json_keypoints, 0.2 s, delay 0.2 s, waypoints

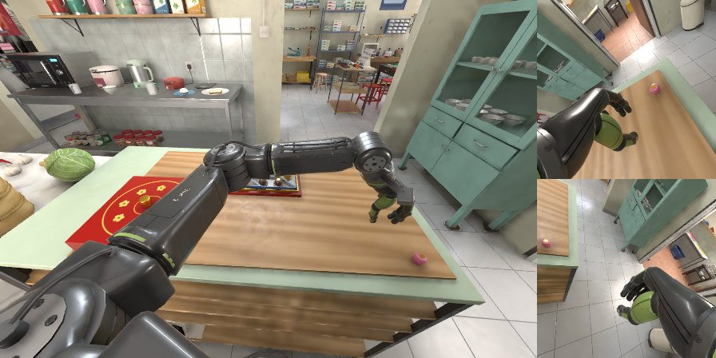R 290 -447 228, 0 0 -100, 97 -25 -1, 15, tips 15 32 125, 21 62 125, 4 62 125, -12 62 122, -27 64 109. L 517 -90 91, 0 1 -100, -54 84 1, 38, tips 15 -20 125, 24 -73 125, 7 -73 125, -10 -40 66, -21 -39 60. Base. Head 27 39. Camera 98 37 475, 70 36 -62, 46 -89 0
{"right": {"points": [290.3, -446.8, 348.5, 272.8, -442.1, 228.6, 306.7, -451.0, 228.4], "thumb": [15.0, 31.8, 124.6], "index": [21.0, 61.6, 125.1], "middle": [4.0, 62.0, 125.1], "ring": [-12.5, 62.2, 121.9], "little": [-27.3, 64.3, 109.5]}, "left": {"points": [517.5, -91.4, 210.8, 501.5, -65.3, 91.2, 532.6, -114.4, 90.5], "thumb": [14.8, -20.3, 124.5], "index": [23.9, -73.3, 125.0], "middle": [6.6, -73.5, 125.2], "ring": [-9.6, -40.4, 65.8], "little": [-21.2, -39.3, 59.5]}, "base": [0.0, 0.0, 0.000], "head": [0.474, 0.672]}

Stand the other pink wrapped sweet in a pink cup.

{"right": {"points": [290.2, -446.2, 348.8, 272.9, -441.4, 228.9, 306.5, -450.2, 228.7], "index": [21.0, 62.3, 125.3], "middle": [4.1, 61.2, 125.6], "ring": [-12.5, 62.6, 121.8]}, "left": {"points": [496.7, -185.9, 199.6, 489.3, -157.8, 79.7, 504.6, -213.4, 79.6], "thumb": [14.9, -20.2, 124.5], "index": [23.8, -73.4, 125.0], "middle": [6.7, -73.6, 125.1], "ring": [-9.6, -41.0, 65.0], "little": [-21.2, -39.8, 59.2]}, "base": [-0.2, 0.5, 0.000], "head": [0.475, 0.672]}
